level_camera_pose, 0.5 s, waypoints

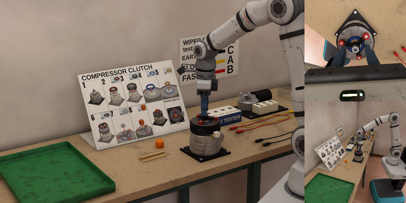R 170 616 1718, -1 100 -1, 18 1 98, 46. Base. Camera 781, -1 32 95, 100 3 0
R543654680499600499518501598046 B500500500

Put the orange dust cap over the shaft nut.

R533644679455589506542516589046
